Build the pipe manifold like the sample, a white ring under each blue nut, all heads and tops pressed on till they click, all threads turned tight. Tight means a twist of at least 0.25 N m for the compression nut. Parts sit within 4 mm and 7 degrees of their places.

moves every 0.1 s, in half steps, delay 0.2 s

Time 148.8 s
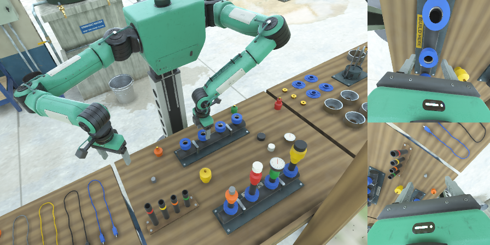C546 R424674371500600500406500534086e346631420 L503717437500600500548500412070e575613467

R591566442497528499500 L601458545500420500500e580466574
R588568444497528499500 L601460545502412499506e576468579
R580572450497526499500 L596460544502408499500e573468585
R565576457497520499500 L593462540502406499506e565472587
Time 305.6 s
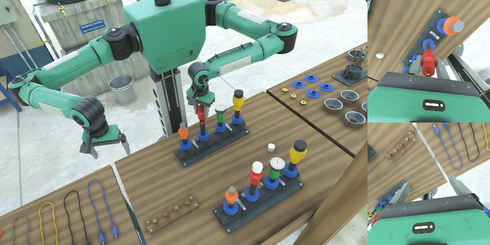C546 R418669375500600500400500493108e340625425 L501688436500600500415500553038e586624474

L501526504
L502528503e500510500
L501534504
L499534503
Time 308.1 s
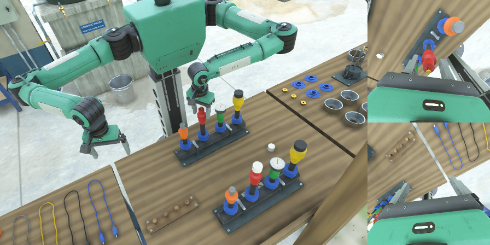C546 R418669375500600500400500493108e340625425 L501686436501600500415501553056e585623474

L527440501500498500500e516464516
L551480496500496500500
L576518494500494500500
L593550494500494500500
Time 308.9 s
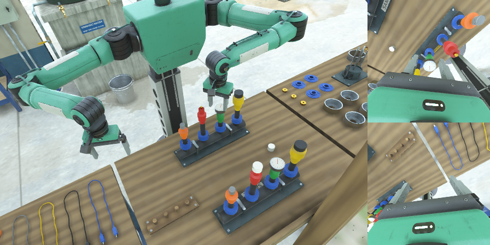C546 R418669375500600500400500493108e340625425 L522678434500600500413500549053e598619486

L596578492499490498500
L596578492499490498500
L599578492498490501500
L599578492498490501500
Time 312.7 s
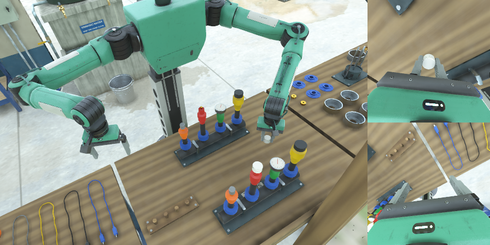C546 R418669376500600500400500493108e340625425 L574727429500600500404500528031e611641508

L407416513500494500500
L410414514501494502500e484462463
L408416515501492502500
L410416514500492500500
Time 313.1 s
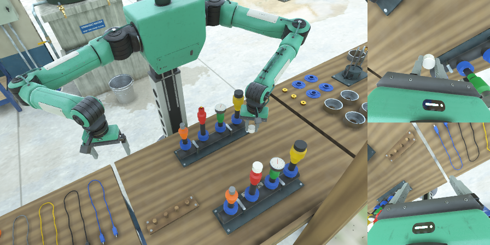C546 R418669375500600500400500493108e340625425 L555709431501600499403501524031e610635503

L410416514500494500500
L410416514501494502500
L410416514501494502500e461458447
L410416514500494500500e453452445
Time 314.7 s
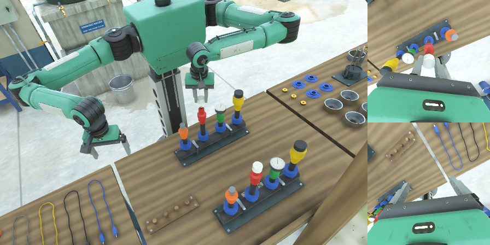C546 R418669375500600500400500493108e340625425 L502668436500600500401500512031e586614475

L499532503
L499528503
L501524504
L501520504
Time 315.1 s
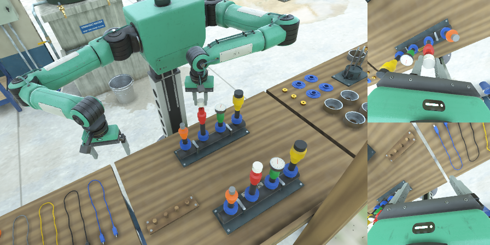C546 R418669375500600500400500493108e340625425 L501672436500600500401500512031e586617475

L501512504
hold
hold
hold
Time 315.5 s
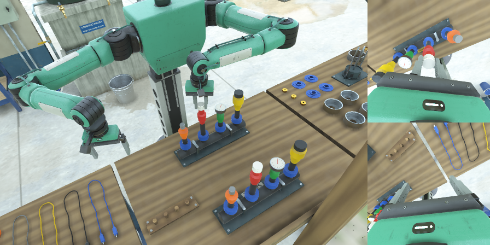C546 R418669375500600500400500493108e340625425 L501677437500600500401500512031e586619474

hold
hold
L502496503
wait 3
L499508503e499502498
L499518503e499504498
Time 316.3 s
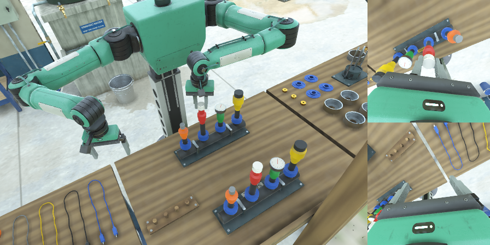C546 R418669375500600500400500493108e340625425 L501677437500600500401500512031e586619475

L501522504
L503530505
hold
L502530503503500501500
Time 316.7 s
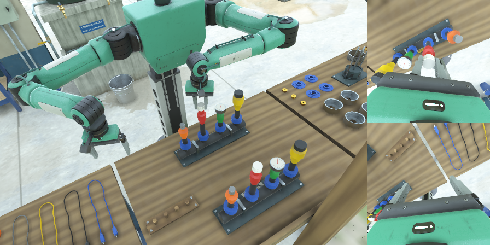C546 R418669376500600500400500493108e340625425 L501677437500600499401500512031e586619474

hold
hold
L501512504
L502500503500500500500
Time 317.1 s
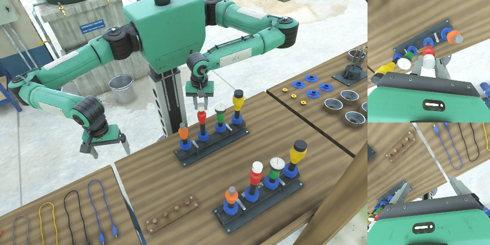C546 R418669376500600500400500493108e340625425 L501678436500600499401500512031e586619474

L502498503
L501498504500500500517
hold
hold
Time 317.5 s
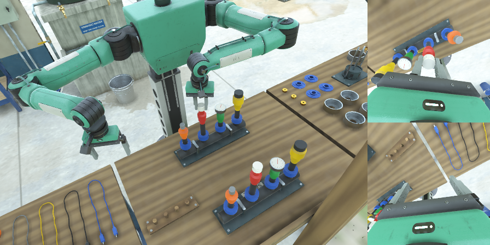C546 R418669375500600500400500493108e340625425 L501678436500600500401500512031e586619475

hold
L502498503
hold
hold
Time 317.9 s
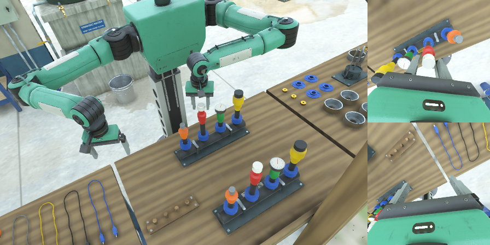C546 R418669375500600500400500493108e340625425 L501678436500600500401500512048e586619474

hold
hold
L499478503
L502458503500500500503
L516454509
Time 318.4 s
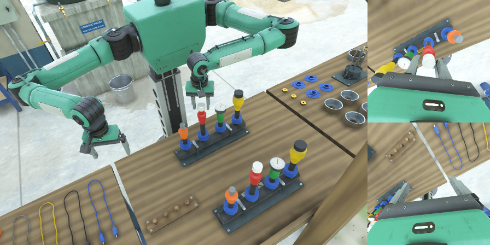C546 R418669375500600500400500493108e340625425 L501678437500600500401500512048e586619475

L534460518500500500506
L566474530
L596488541500500500510
L613496548e582498591
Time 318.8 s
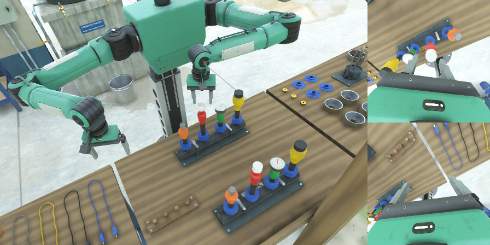C546 R418669375500600500400500493108e340625425 L503670437500600500401500512057e589615477

L617500550500500500510
L616500552
L616500552500500500512
L616500549
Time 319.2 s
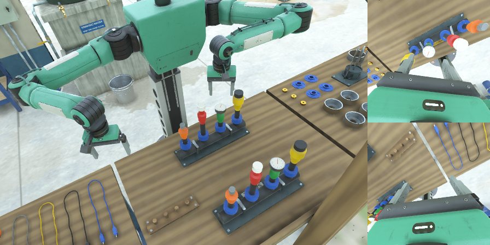C546 R418669375500600500400500493108e340625425 L527668447500600499401500512077e606614496

L619500549502500499512e551506623
L618500552e538502622
L617500550502500499509e530506620
L616502549e521510619
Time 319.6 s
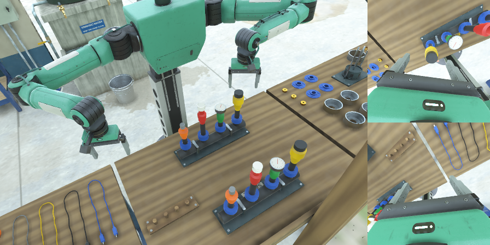C546 R418669375500600500400500493108e340624425 L551668457500600500401500512101e619617522

L618498548
L617500550
L617500550
L617500550
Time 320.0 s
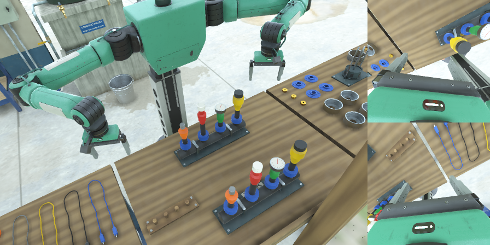C546 R418669376500600500400500493108e340626425 L577668468499600500401499513110e623618548

L616500549e491500582
L612500547
L603500543
L580500535
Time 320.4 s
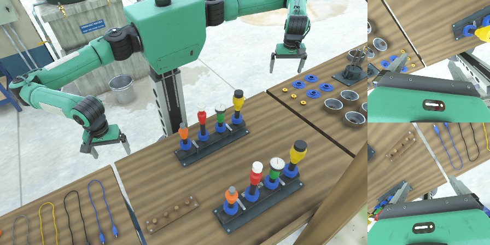C546 R418669376500600500400500493108e340625425 L602669478499600500401499512110e622620569

L554498521
L525498512
hold
L498498501
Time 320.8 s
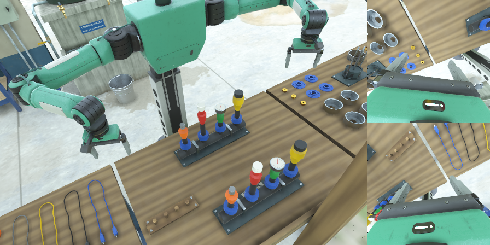C546 R418669376500600500400500493108e340625425 L619669486499600500401499512110e620621578

hold
hold
hold
hold
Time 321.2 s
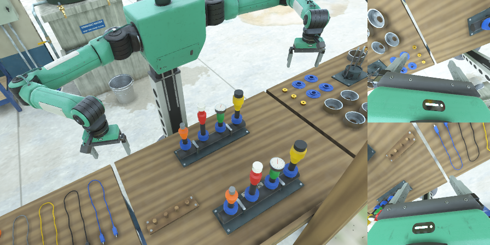C546 R418669376500600500400500493108e340625425 L620669486500600500401500512110e620621579

L496500501
hold
hold
hold
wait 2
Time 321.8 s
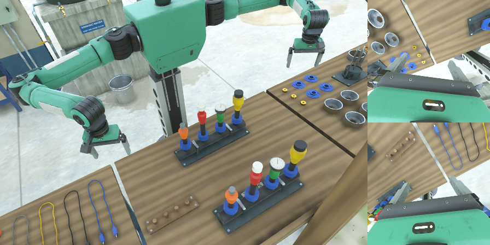C546 R418669376500600500400500493108e340625425 L620669486500600500401500512110e620621579

hold
hold
hold
hold
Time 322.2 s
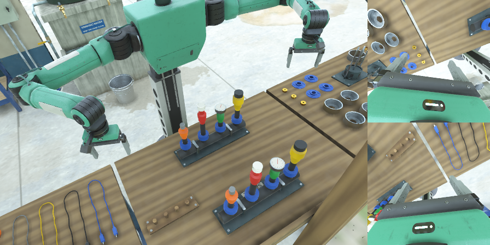C546 R418669376500600500400500493108e340625425 L620669486500600500401500512110e620621579

hold
hold
hold
hold
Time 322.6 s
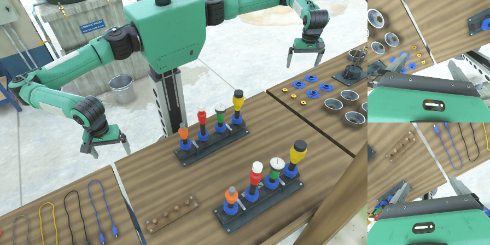C546 R418669376500600500400500493108e340625425 L620669486500600500401500512110e620621579

done
